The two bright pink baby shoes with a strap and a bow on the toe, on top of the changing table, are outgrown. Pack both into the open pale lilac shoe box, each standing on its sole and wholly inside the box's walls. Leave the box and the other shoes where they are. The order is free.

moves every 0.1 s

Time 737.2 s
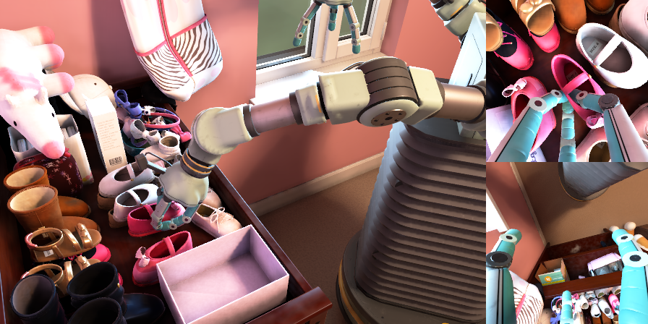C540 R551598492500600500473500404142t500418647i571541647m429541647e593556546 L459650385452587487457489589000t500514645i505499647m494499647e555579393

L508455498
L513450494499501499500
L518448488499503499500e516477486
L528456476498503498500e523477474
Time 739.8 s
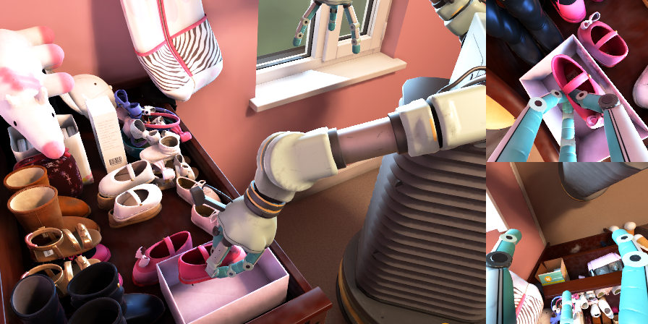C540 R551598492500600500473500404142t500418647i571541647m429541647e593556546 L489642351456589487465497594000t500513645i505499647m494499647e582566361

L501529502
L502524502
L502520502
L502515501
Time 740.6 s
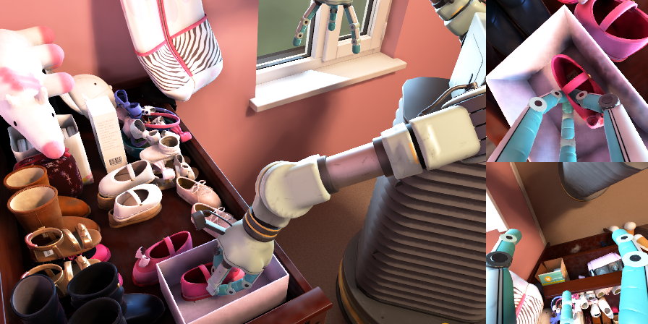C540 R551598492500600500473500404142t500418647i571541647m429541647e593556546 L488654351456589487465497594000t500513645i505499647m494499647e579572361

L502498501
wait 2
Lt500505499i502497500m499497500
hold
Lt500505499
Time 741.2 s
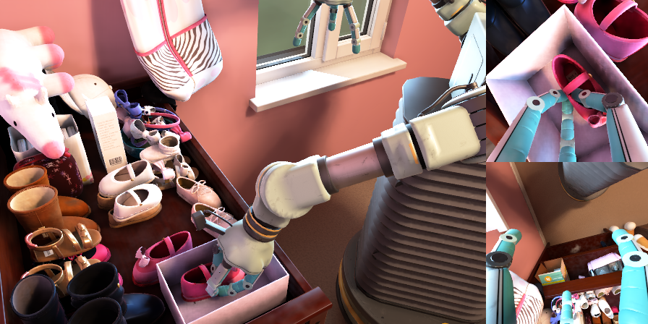C540 R551598492500600500473500404142t500418647i571541647m429541647e593556546 L488654351456589487465497594006t500518644i507497647m493497647e579572361

Lt500506499
Lt500509501
Lt500507502
hold
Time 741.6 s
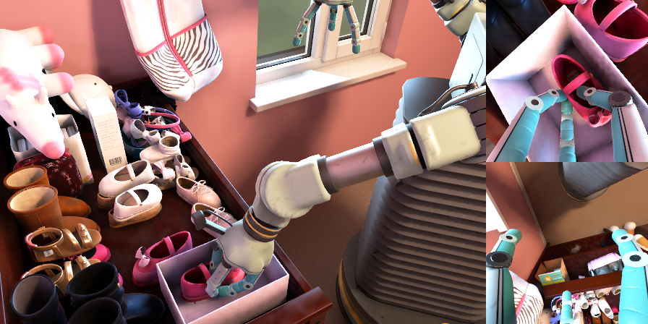C540 R551598492500600500473500404142t500418647i571541647m429541647e593556546 L488654352456589487465497594013t500526646i508496647m493496647e579572361

hold
Lt500500501
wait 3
L503495501
L504492501
L506485502
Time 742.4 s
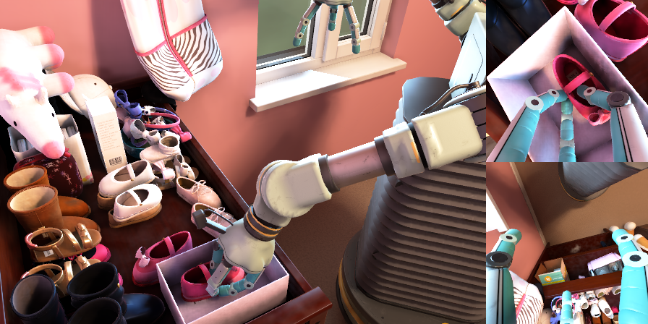C540 R551598492500600500473500404142t500418647i571541647m429541647e593556546 L489653351456589487465497594013t500526647i508496647m493496647e580571360

L507479503
L508473505500499500500
L508471505501497500500
L507472505502491500500
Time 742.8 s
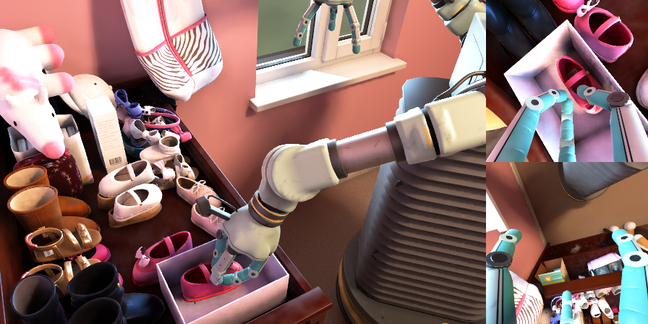C540 R551598492500600500473500404142t500418647i571541647m429541647e593556546 L491645353456589487463496593013t500526647i508496647m493496647e582567361

L506475504504486500500
L504477503505481500500
L503478503506478501500
L502478503507476501500
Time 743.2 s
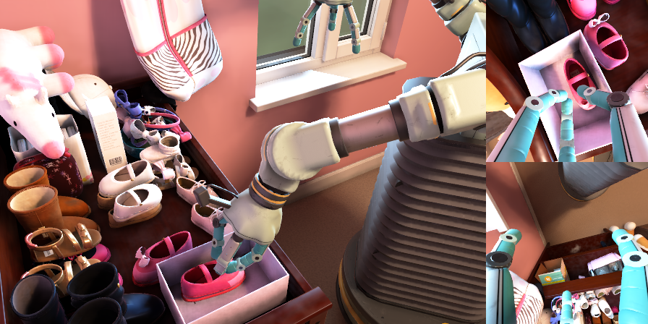C540 R551598492500600500473500404142t500418647i571541647m429541647e593556546 L492639353459590483445491583013t500526647i508496647m493496647e583562364

L502478503507476501500
L500478504507475500500
L497479506507476500500
L494482510506476500500
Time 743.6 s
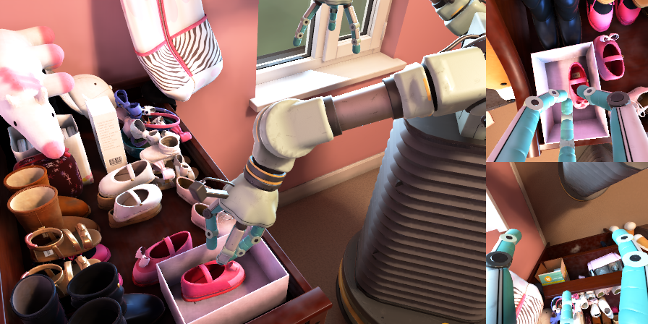C540 R551598492500600500473500404142t500418647i571541647m429541647e593556546 L491632354464591480425485565013t500526647i508496647m493496647e581558369

L491486513506476501500
L489490516506476501500e479505522
L489493517507476501500e478510518
L489496517507476501500e478514516
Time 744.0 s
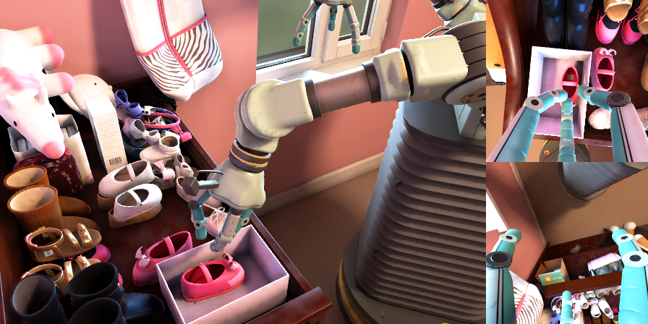C540 R551598492500600500473500404142t500418647i571541647m429541647e593556546 L487630359469592477411481541013t500526647i508496647m493496647e576558375

L489498517507476501500e477516516
L489499517507476501500e476516518
L489500518507476501500e476517519
L489501518506476501500e476519519
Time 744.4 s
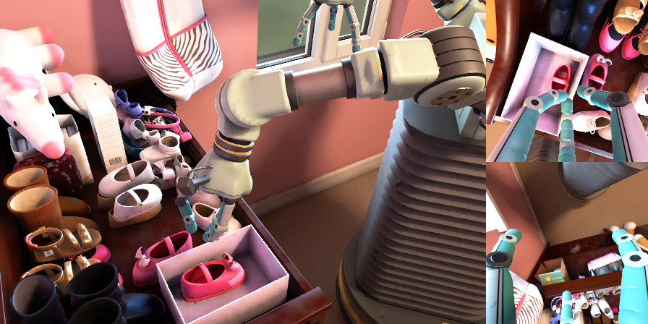C540 R551598492500600500473500404142t500418647i571541647m429541647e593556546 L484630364475594477404478515013t500526647i508496647m493496647e570562380

L489502518506476501500e476521521
L490504517506475501500
L491504517507475501500
L491505518507476501500
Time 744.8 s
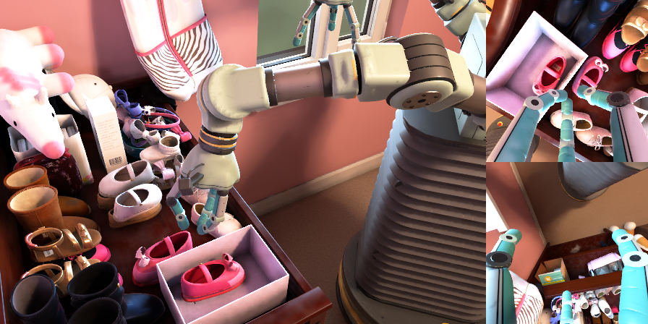C540 R551598492500600500473500404142t500418647i571541647m429541647e593556546 L480632369481595477404477487013t500526647i508496647m493496647e563567387

L492505518507477501500
L493506516506478501500
L494505515506480501500e480529517
L495505513504484500500e483530515
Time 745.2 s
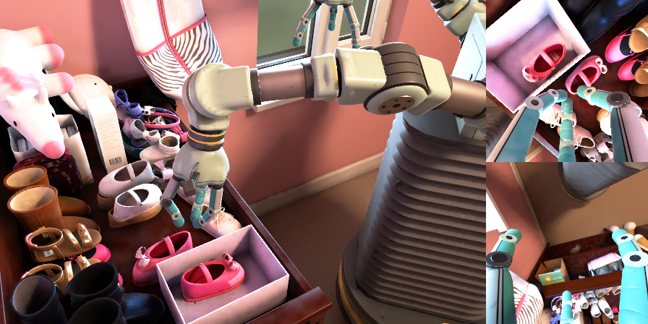C540 R551598492500600500473500404142t500418647i571541647m429541647e593556546 L477634374485597480410478463013t500526647i508496647m493496647e557573393

L497505511503488500500e486528511
L500504507502493500500
hold
L503499502
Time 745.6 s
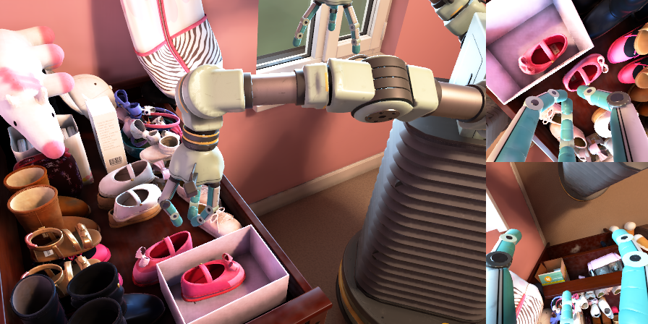C540 R551598492500600500473500404142t500418647i571541647m429541647e593556546 L476636376487597481413480455013t500526647i508496647m493496647e554579395

hold
hold
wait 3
L504499501
L505499502
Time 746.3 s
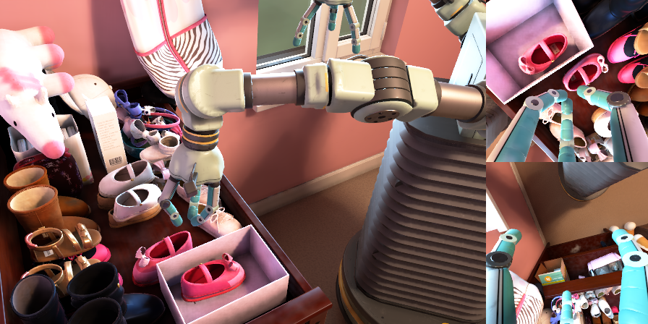C540 R551598492500600500473500404142t500418647i571541647m429541647e593556546 L476635376487597481413480455013t500526647i508496647m493496647e554579395

hold
hold
hold
hold
L502505500
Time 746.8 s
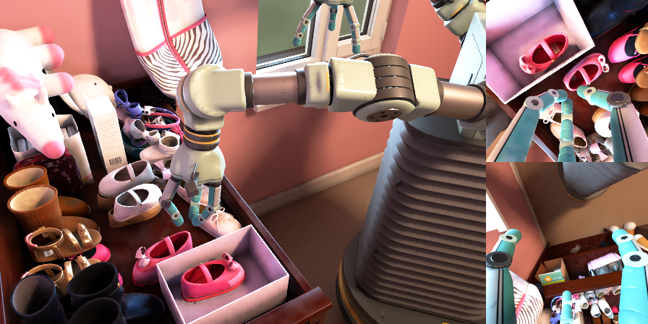C540 R551598492500600500473500404142t500418647i571541647m429541647e593556546 L476636377487597481413479455013t500526647i508496647m493496647e555578394

L501511499
L501520499500499501500
L501524500
L503525501
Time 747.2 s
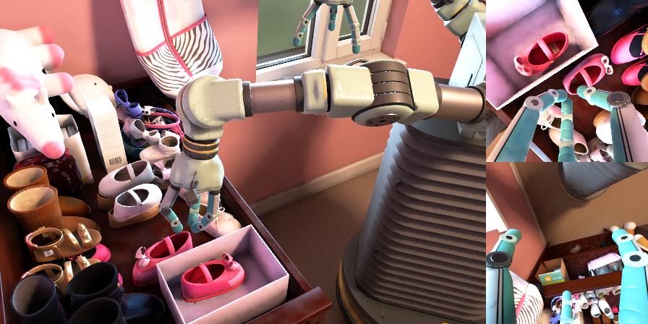C540 R551598492500600500473500404142t500418647i571541647m429541647e593556546 L475641376486597481413479454013t500526647i508496647m493496647e554580394

L504522501e496509501
L504517502e496506504
L504512501e496505505
L503507502
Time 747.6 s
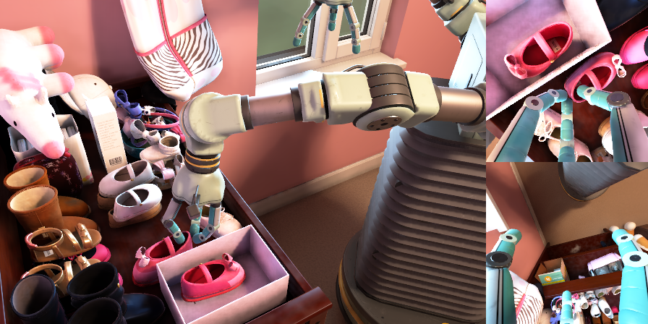C540 R551598492500600500473500404142t500418647i571541647m429541647e593556546 L476648376486597481414479454013t500526647i508496647m493496647e554581393

hold
hold
hold
hold
Lt500496500i496502499m504502499
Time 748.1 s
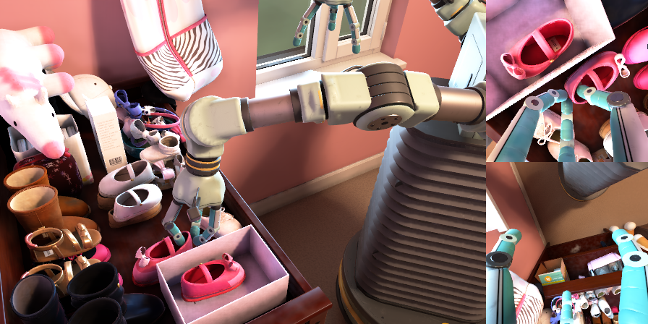C540 R551598492500600500473500404142t500418647i571541647m429541647e593556546 L476649376486597481414479454013t500526647i508496647m493496647e554581393

Lt500495500
Lt500495500
Lt500495500m503501499
Lt500495500
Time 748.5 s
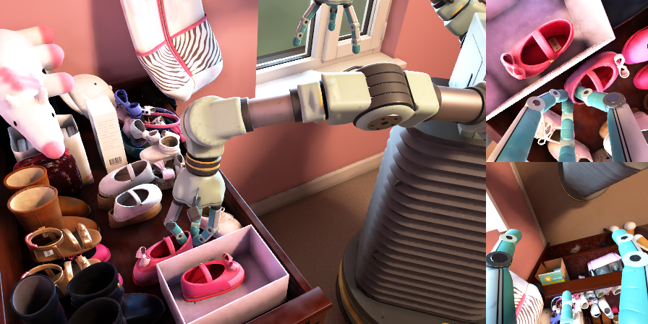C540 R551598492500600500473500404142t500418647i571541647m429541647e593556546 L476649376486597481414479454008t500521647i507498647m494497648e554581393

Lt500495500i497500499
Lt500497499i494502497m506503497
Lt500492496i487506492m514507492
Lt500487493i480510486m520511486
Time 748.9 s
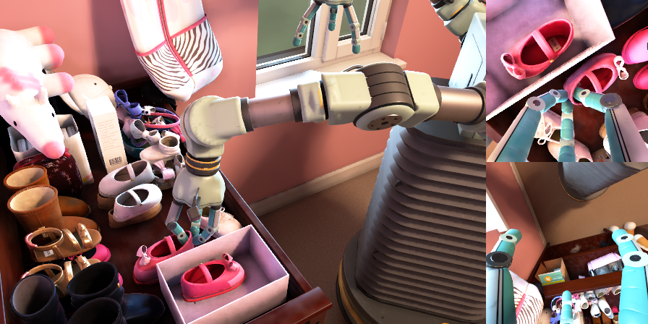C540 R551598492500600500473500404142t500418647i571541647m429541647e593556546 L476649376486597481414479454005t500518647i506498647m494497647e554581393

Lt500486493i479510486m521511485
Lt500486493i479510486m521511485
hold
hold
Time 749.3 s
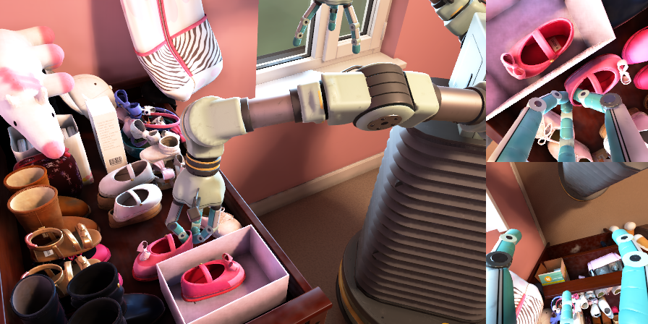C540 R551598492500600500473500404142t500418647i571541647m429541647e593556546 L476649376486597481414479454000t500516646i503499646m497498646e554581393

hold
L503493501
L503487501
L503479502
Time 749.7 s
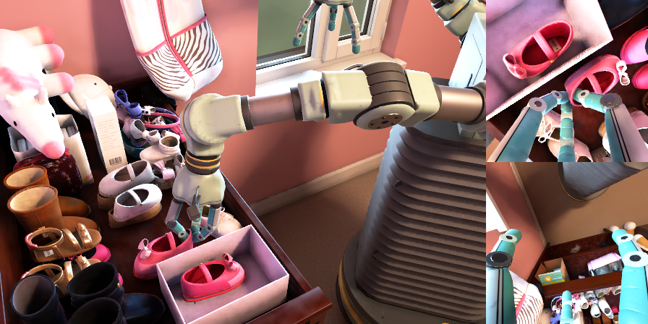C540 R551598492500600500473500404142t500418647i571541647m429541647e593556546 L476647376486597481414479454000t500516646i503499646m497498646e554581393

L503471502t500487494
L504462503e497497506
L506453502500499500500e498497506
L511447499501498499500e500495505
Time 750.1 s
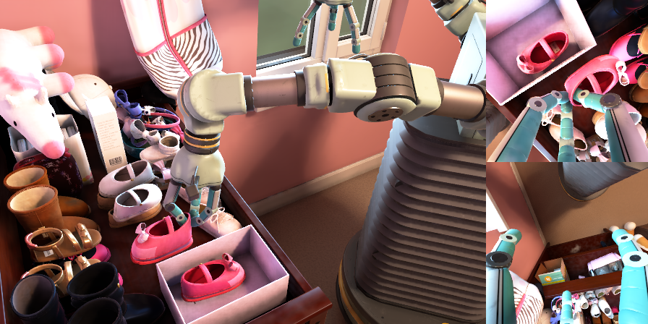C540 R551598492500600500473500404142t500418647i571541647m429541647e593556546 L476635377486597481414479454000t500516646i503499646m497498646e555578394

L518446494502496498500e502492502
L529456484503495498500e514480482
L539470474503495498500e525472464
L547484465503495497500e535473451
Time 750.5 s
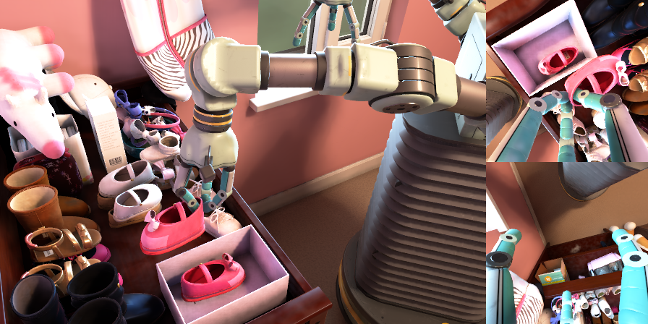C540 R551598492500600500473500404142t500418647i571541647m429541647e593556546 L484623371490598483416483449000t500516646i503499646m497498646e560571389

L549492462503495497500e537480450
L546497464503496498500
L540500468502496498500
L533500475
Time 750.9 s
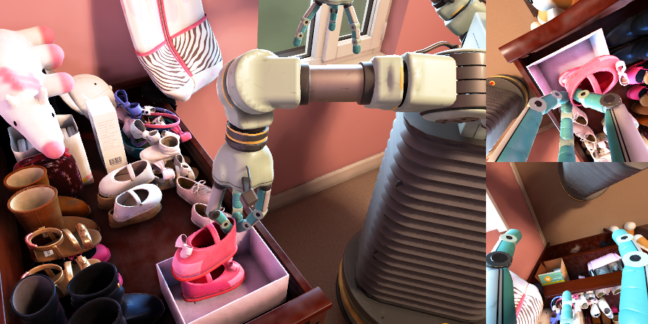C540 R551598492500600500473500404142t500418647i571541647m429541647e593556546 L498622359493599486418486445000t500516646i503499646m497498646e572565373

L526500481
L518500488
hold
hold
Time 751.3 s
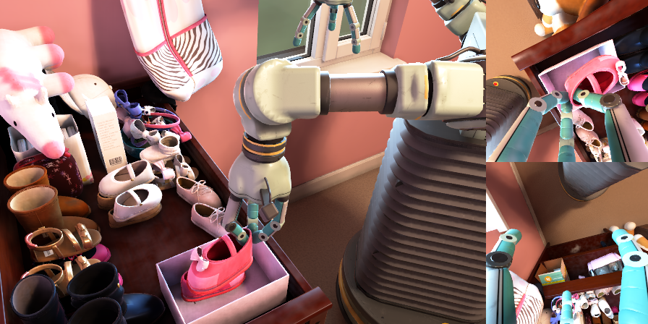C540 R551598492500600500473500404142t500418647i571541647m429541647e593556546 L503622355493599486418487444000t500516646i503499646m497498646e578564367

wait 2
L502498501500500500500
hold
L502500499501500500500
L503506497502501500500
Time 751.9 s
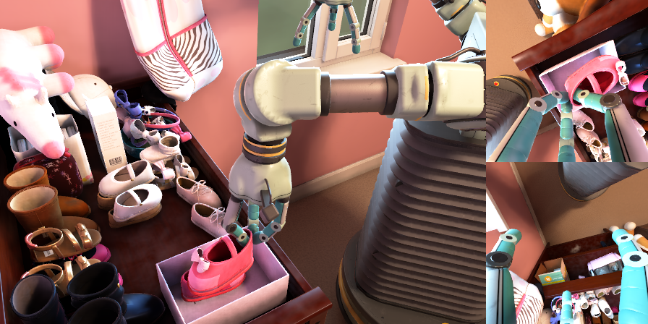C540 R551598492500600500473500404142t500418647i571541647m429541647e593556546 L503623355494599487418487444000t500516646i503499646m497498646e578564367

L503515496503501501500
L503525496503502501500
L502533497
L502536498
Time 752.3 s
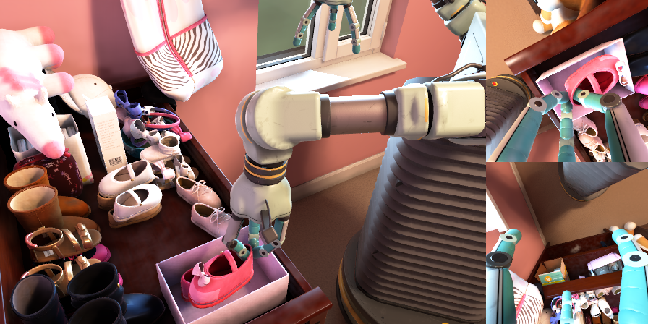C540 R551598492500600500473500404142t500418647i571541647m429541647e593556546 L503631353493599490417489445000t500516646i503499646m497498646e579568363

L502535500
L502532500t500488494
L502528501
L502524500
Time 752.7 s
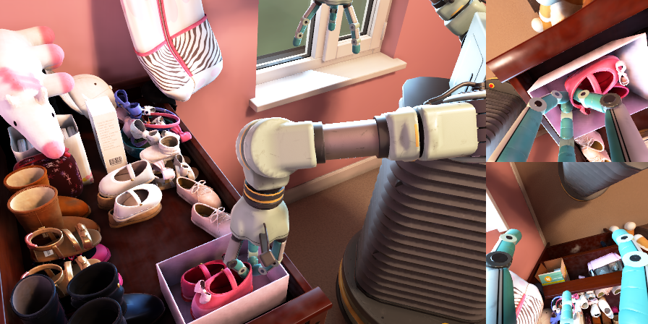C540 R551598492500600500473500404142t500418647i571541647m429541647e593556546 L503641353493599490417489445000t500517646i504499646m497498646e578573361

L501519501
L502515501
L502510501
hold
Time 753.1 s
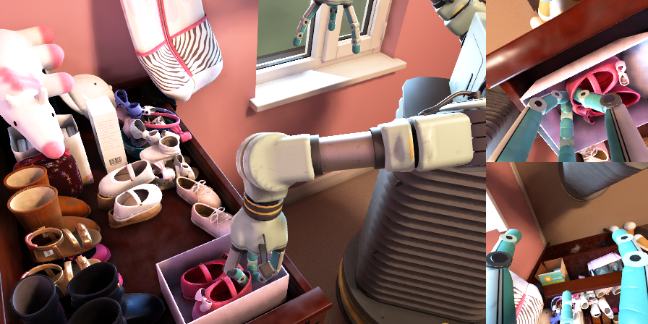C540 R551598492500600500473500404142t500418647i571541647m429541647e593556546 L503647353493599490417489445000t500517646i504499646m497498646e578575360

hold
hold
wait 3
L500498500
hold
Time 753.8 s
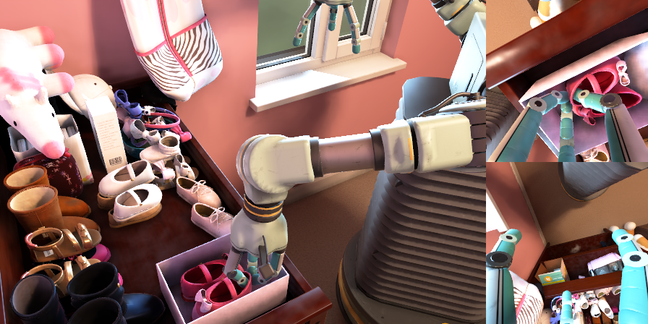C540 R551598492500600500473500404142t500418647i571541647m429541647e593556546 L503648353493599490417489445000t500517646i504499646m497498646e577576360

hold
hold
hold
Lt500507499i502499501m496498500
Lt500505499i502499502
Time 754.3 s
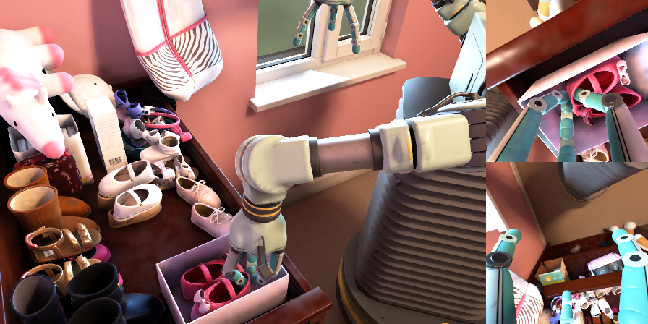C540 R551598492500600500473500404142t500418647i571541647m429541647e593556546 L503648353493599490417489445001t500518646i504499646m497498646e577576360

Lt500505498i503498502
Lt500507499i501499501
Lt500505501i500499499
Lt500503502i500499499
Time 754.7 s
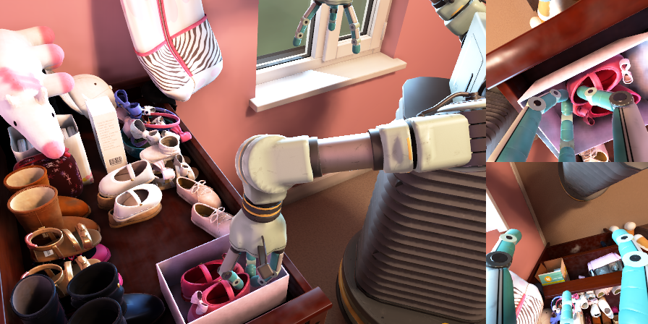C540 R551598492500600500473500404142t500418647i571541647m429541647e593556546 L503648353493599490417488445012t500527645i507498647m492496647e577576360

Lt500500502i500498499
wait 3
L502493501
L502487501
L502479501e499497503
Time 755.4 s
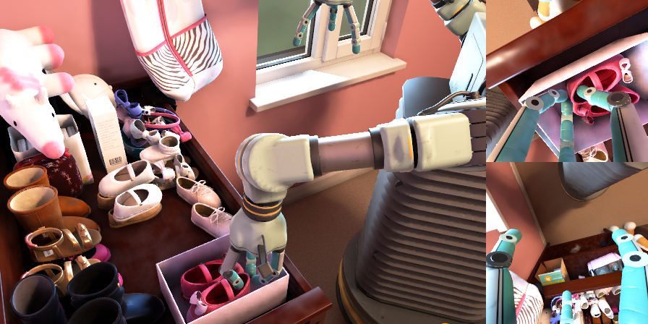C540 R551598492500600500473500404142t500418647i571541647m429541647e593556546 L503647353493599490417488445013t500526646i507497647m492496647e577575360

L502472501e499493505
L502465502
L502460504
L503461505
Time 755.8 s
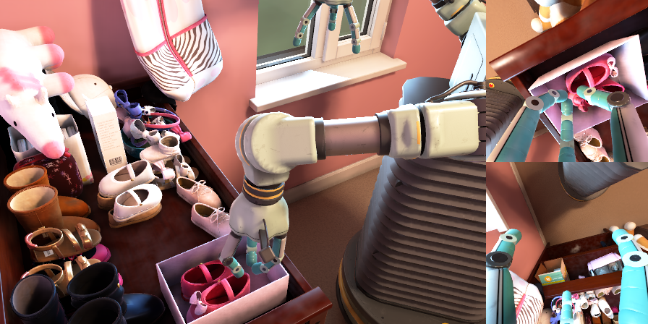C540 R551598492500600500473500404142t500418647i571541647m429541647e593556546 L503637353493599490417488445013t500526646i507496647m492496647e578572361

L503467505
L503478504
hold
hold
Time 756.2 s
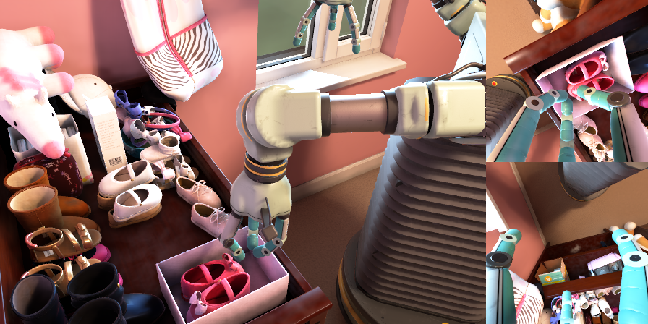C540 R551598492500600500473500404142t500418647i571541647m429541647e593556546 L503629354493599490417488445013t500526646i507496647m492496647e579568364

hold
hold
hold
L503490502i515491500m485491500
L505482504t500508500i522486500m478487500
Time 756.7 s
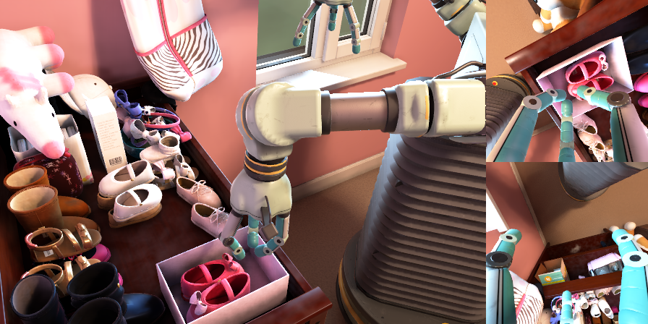C540 R551598492500600500473500404142t500418647i571541647m429541647e593556546 L503628354493599490417488445022t500526646i513493647m487492646e579567364

L511472508t500517500i528484500m473484500
L517467513t500523500i527484500m473485500
L523467518t500519500i520489499m480489500
L528470522i512493499
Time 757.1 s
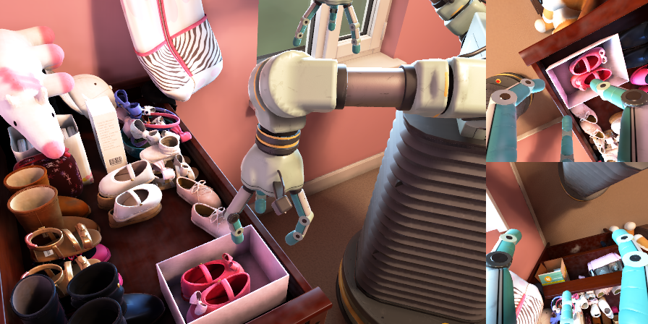C540 R551598492500600500473500404142t500418647i571541647m429541647e593556546 L508619358493599490417488445082t500550647i542476647m458476647e583562364

L531475524
L532479525e523488491
L529484523
L524488519
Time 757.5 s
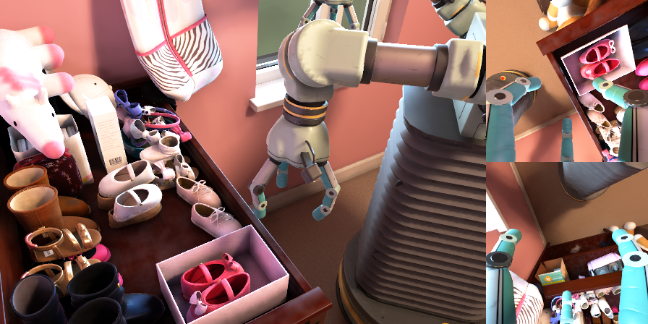C540 R551598492500600500473500404142t500418647i571541647m429541647e593556546 L517613366493599490417488445089t500552646i545474646m455474647e591557361

L516492513
hold
hold
hold
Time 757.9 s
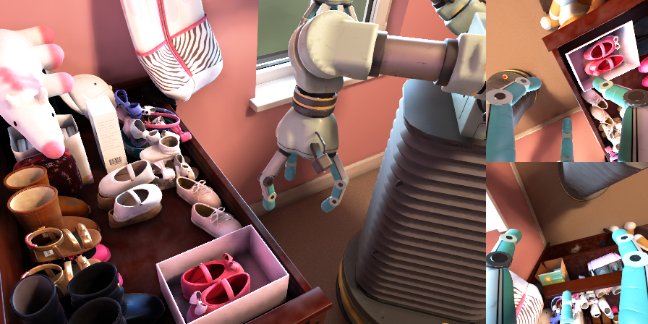C540 R551598492500600500473500404142t500418647i571541647m429541647e593556546 L520611368493599490417488445089t500552646i545474646m455474647e594556360

L502498501
hold
hold
hold
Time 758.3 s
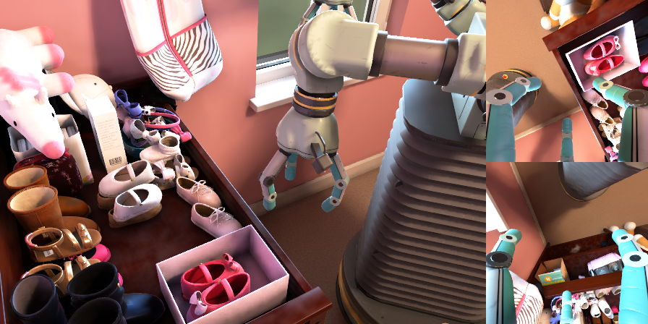C540 R551598492500600500473500404142t500418647i571541647m429541647e593556546 L520611368493599490417488445089t500552646i545474646m455474647e594556360

hold
hold
hold
hold
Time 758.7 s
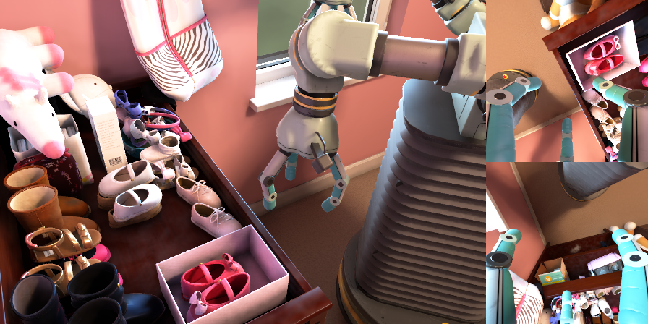C540 R551598492500600500473500404142t500418647i571541647m429541647e593556546 L520611368493599490417488445089t500552646i545474646m455474647e594556360

done
